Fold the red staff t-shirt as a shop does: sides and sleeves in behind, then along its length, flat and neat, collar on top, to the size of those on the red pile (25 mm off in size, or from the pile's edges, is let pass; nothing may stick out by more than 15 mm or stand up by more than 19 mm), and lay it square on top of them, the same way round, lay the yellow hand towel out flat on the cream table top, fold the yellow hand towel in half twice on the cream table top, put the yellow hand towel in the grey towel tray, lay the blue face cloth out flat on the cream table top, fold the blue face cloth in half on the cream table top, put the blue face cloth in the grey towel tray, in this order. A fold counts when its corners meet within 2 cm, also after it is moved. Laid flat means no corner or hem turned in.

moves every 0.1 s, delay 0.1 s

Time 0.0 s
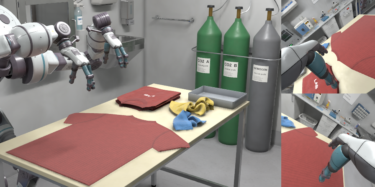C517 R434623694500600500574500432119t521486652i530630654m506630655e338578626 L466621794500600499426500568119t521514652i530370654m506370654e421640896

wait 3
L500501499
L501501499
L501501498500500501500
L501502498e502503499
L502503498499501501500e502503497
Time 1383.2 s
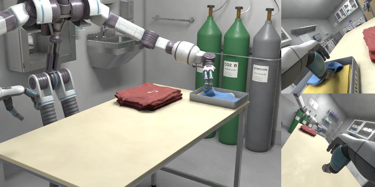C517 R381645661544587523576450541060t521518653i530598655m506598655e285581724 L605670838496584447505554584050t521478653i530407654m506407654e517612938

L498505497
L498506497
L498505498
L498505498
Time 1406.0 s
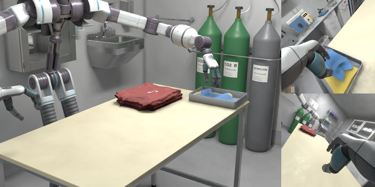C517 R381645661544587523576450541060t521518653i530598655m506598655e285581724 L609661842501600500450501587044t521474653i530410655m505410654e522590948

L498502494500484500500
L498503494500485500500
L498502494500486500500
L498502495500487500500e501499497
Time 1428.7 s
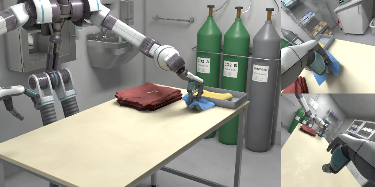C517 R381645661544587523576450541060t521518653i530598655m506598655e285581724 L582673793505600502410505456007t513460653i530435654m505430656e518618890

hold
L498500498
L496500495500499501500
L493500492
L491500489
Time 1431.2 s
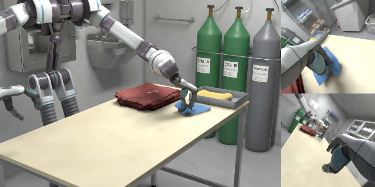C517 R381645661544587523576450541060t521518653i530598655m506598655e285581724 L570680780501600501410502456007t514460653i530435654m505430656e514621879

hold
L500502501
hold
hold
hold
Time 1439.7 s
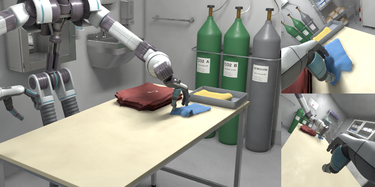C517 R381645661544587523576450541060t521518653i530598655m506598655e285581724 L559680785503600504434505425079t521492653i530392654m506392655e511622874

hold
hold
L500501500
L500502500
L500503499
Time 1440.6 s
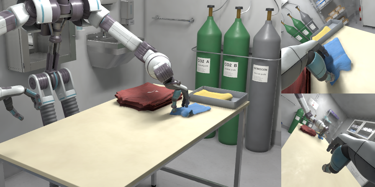C517 R381645661544587523576450541060t521518653i530598655m506598655e285581724 L559682785503600504434505425079t521492653i530392654m506392655e511623873

L501505499
L501505499
L501505499
L501505500
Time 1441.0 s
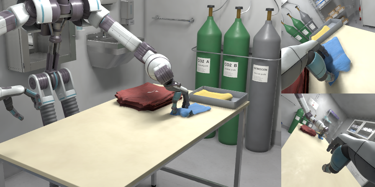C517 R381645661544587523576450541060t521518653i530598655m506598655e285581724 L559684784503600504434505425079t521492653i530392654m506392655e510623872

L500500500
hold
hold
hold
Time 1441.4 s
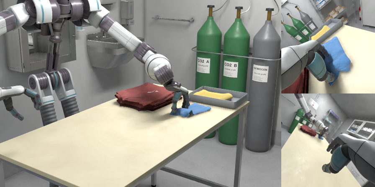C517 R381645661544587523576450541060t521518653i530598655m506598655e285581724 L559684784503600504434505425080t521492653i530392654m506392654e510624872

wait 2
Lt501501500i500499500m500498500
L500501500t501506500i500495500m500494500
Lt501510500i500492500m500490500
L500502501t501514500i500490500m500486500
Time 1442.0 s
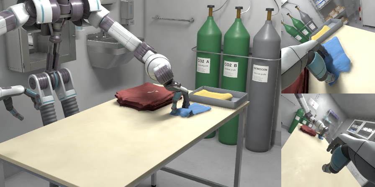C517 R381645661544587523576450541060t521518653i530598655m506598655e285581724 L559684784503600504434505425090t522497653i530387654m506386654e510624872

Lt500516499i500490500m500484499
Lt500515498i500494501m500484499
Lt500511497i500494500m500488499
L500502499
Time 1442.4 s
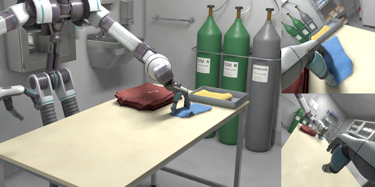C517 R381645661544587523576450541060t521518653i530598655m506598655e285581724 L559685784503600503434505425119t522513652i530377655m506370654e510624872

Lt500501499m501495499
L500501500t500491503i500502500m500503501
Lt500487504i500505501m500507502
L501502500t500489503m500507501
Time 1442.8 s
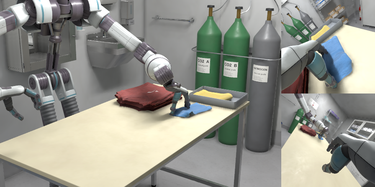C517 R381645661544587523576450541060t521518653i530598655m506598655e285581724 L559685784503600504434505425119t521512652i530376655m506367654e510624872

Lt500491502m500505501
Lt501492501i500503500m500503500
Lt501495501i500502500
Lt500498500m500501500
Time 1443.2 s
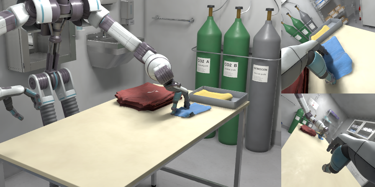C517 R381645661544587523576450541060t521518653i530598655m506598655e285581724 L559685784503600503434504425106t521503654i530380655m506373655e510624872

L500502501i500499500
Lt500501500
hold
Lt500501500i500499500
Lt500502499
Lm500499500
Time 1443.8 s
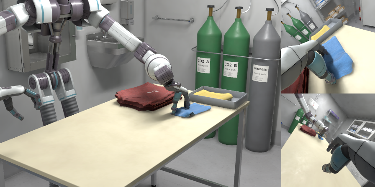C517 R381645661544587523576450541060t521518653i530598655m506598655e285581724 L559685784503600503434504425107t521503654i530379655m506373655e510624872

Li500499499
hold
hold
Lm500501500
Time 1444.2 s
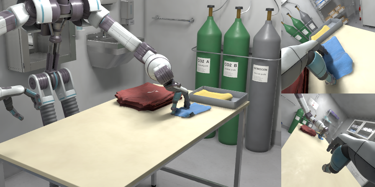C517 R381645661544587523576450541060t521518653i530598655m506598655e285581724 L559685784503600503434505425109t521505653i530378654m506373655e510624872

hold
Li500501500
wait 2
L500499500
L500496500
L500492500
L500488500
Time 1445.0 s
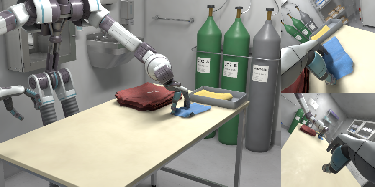C517 R381645661544587523576450541060t521518653i530598655m506598655e285581724 L559683784503600503434505425108t521505653i530379654m506373655e510623872

L500486499501500500500t500503500i500497500m500503500e507489499
L500487500t500504500m500502500e510484499
L500492500i500497500m500501500e507489500
Le503496500
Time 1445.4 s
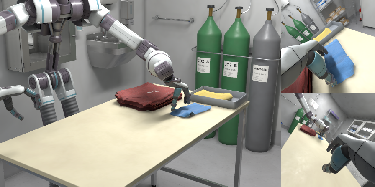C517 R381645661544587523576450541060t521518653i530598655m506598655e285581724 L560678784504600504434506425113t521509653i530376654m506375655e513620872

hold
hold
hold
hold
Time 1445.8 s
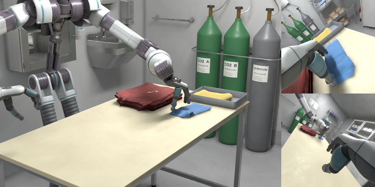C517 R381645661544587523576450541060t521518653i530598655m506598655e285581724 L559678784503600504434505425113t521509653i530375654m506375655e514619872

L500494504500501500500t500497500i500504500m500503500e506494506
L501486508500504499500t500494500i500508500m500507500e512488514
L503482513500507499500t500492500i500510500m500510500e513487521
L502484517501508499500t500496500i500505500m500505500e512491525
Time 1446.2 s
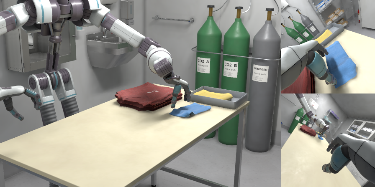C517 R381645661544587523576450541060t521518653i530598655m506598655e285581724 L560674786505600504431506428102t521504654i530382655m506380655e516616875

L502485519501509499500t500496500i500503500m500505500e511492527
L502487519501509500500t500497500
L503488514501507500500t500501500m499500500
L501494510501505500500t500496500i500504500m500501500
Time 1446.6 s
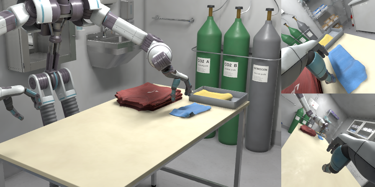C517 R381645661544587523576450541060t521518653i530598655m506598655e285581724 L561667795507600505421508439092t521499654i530386655m506386655e521611889

L500498505t500500499i500501500
Lt500499500i500501500
L500500499t500500499i500498500
Lt500499500i500499500
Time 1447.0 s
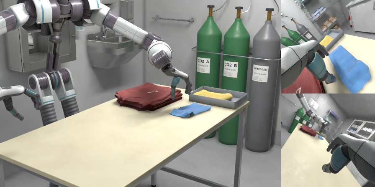C517 R381645661544587523576450541060t521518653i530598655m506598655e285581724 L561666796507600505420509441090t521498653i530388655m506387655e522611891

L501500500t500498500i500502500m500502500
L505501501t500496500i500506500m500505500
L510502502500499500500t500492500i500509500m500508500
L517505502499497501500t500490500i500510500m500510500
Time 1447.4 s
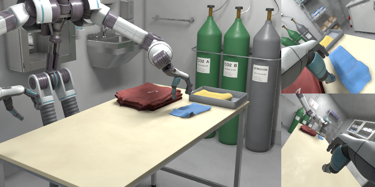C517 R381645661544587523576450541060t521518653i530598655m506598655e285581724 L562666796507600505420509440083t522495653i530392655m506390655e522611891

L523507503499496502500t500489500i500505500m500511500
L526508504499496502500t500495500i500505500m500505500
L527509504498496501500t500497500i500504500m500504500
L523509504498496501500t500501500i500501500m500501500
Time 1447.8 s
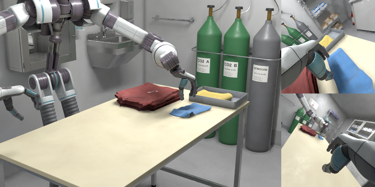C517 R381645661544587523576450541060t521518653i530598655m506598655e285581724 L572670798504600504424505436064t522485653i530400655m506401655e522611889

L519510503499497501500t500496500i500502500m500503500e501497496
L514511501499497500500t500499500m500501500
L510513501499498500500i500501500
L507515501499498500500t500499500i500501500
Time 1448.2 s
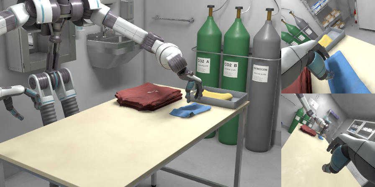C517 R381645661544587523576450541060t521518653i530598655m506598655e285581724 L580675799502600502427503432060t522483653i530402655m506403655e522611887

L507515500499498500500
L505512500
L503509501
hold
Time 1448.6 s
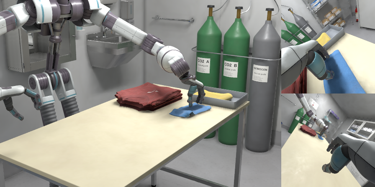C517 R381645661544587523576450541060t521518653i530598655m506598655e285581724 L582680799501600502428502430058t522482653i530403655m506403655e521612885

L500502500
hold
hold
hold
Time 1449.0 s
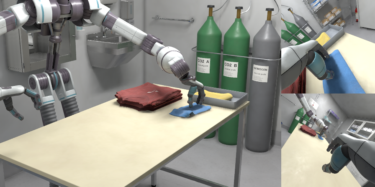C517 R381645661544587523576450541060t521518653i530598655m506598655e285581724 L582681799502600502428502431058t522482653i530403655m506403655e520613885

L500501500
L500503500
L500505500
L500506500
L500506500
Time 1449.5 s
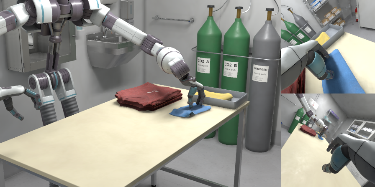C517 R381645661544587523576450541060t521518653i530598655m506598655e285581724 L583682799502600502428502430058t522482653i530403655m506403655e520613885

L500506500
L499505500
L499505500
L500500500t499499500
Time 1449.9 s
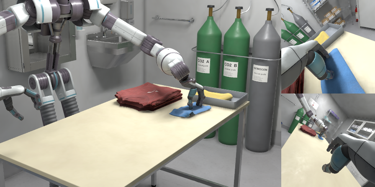C517 R381645661544587523576450541060t521518653i530598655m506598655e285581724 L582684799502600501428502430058t522482653i530403655m506403655e519614885

hold
hold
Lm499499500
L500500500
hold
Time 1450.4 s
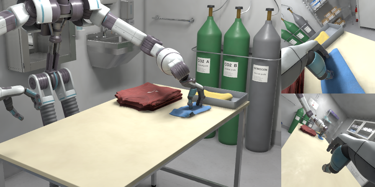C517 R381645661544587523576450541060t521518653i530598655m506598655e285581724 L582684799502600502428502430058t521481653i530403655m505403655e519614885

hold
L500501500
L500502500t500500501
L500503500
hold
Lm501500500
L500503500t500501500
hold
L500503500t500501499
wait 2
L500503500
Li500499500
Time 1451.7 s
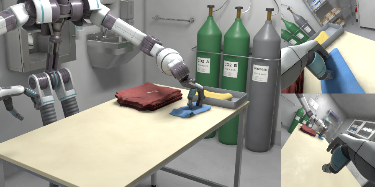C517 R381645661544587523576450541060t521518653i530598655m506598655e285581724 L582684799502600501428502430058t521481653i530403655m506403654e519614885

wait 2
Lt500498500i500503500m500503500
L500504500t500495500i500505500m500505500
hold
Li500505500m500505500
Lt500496500i500505500m500505500
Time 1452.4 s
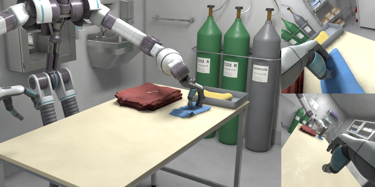C517 R381645661544587523576450541060t521518653i530598655m506598655e285581724 L582684799502600501428502430050t521478653i530407655m506407654e519614885

Li500505500
Lt500496500i500505500m500504500
Lt500496500i500505500m500504500
Lt500496500i500505500m500504500
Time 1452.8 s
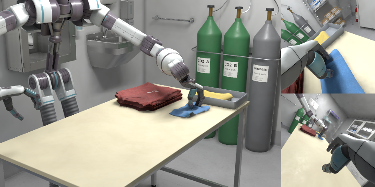C517 R381645661544587523576450541060t521518653i530598655m506598655e285581724 L582684799502600501428502430044t521476653i530412655m506412654e519614885

Lt500496500i500505500m500504500
Lt500496500i500505500m500504500
Lt500495500i500506500m500504501
Li500506500m500504501
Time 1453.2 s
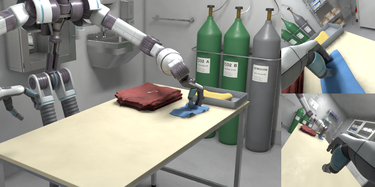C517 R381645661544587523576450541060t521518653i530598655m506598655e285581724 L582684799502600501428502430035t521473653i530417655m506417654e519614885

Lt500495500i500506500m500504500
Lt500495500i500506500m500505500
L500503500t500495500i500507500m500505500
Lt500495500i500507499m500505500
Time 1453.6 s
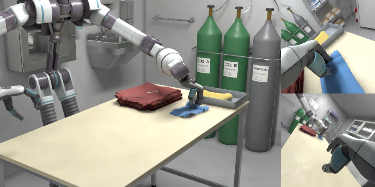C517 R381645661544587523576450541060t521518653i530598655m506598655e285581724 L582684799502600501428502430025t521468653i530424655m506422654e519614885

L500504500t500494500i500507499m500505500
Lt500494500i500507500m500505500
Lt500494500m500505500
Lt500493500i500507500m500505500
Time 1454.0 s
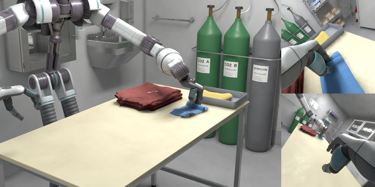C517 R381645661544587523576450541060t521518653i530598655m506598655e285581724 L582684799502600501428502430014t521464654i530430656m506428655e519614885

Lt500497500i500509499m500505500
Lt500498499m500506500
Li500504499m500506500
L500504500m500506499
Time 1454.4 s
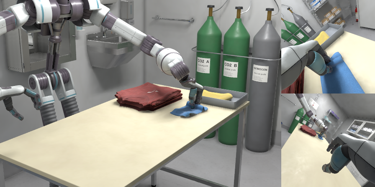C517 R381645661544587523576450541060t521518653i530598655m506598655e285581724 L582684799502600501428502430010t521464654i530435656m506433655e519614885

Lt501490498i500506498m500502498
Lt501483496i499510496m500503497
Lt502477494i499513495m500505497
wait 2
Lt502479494
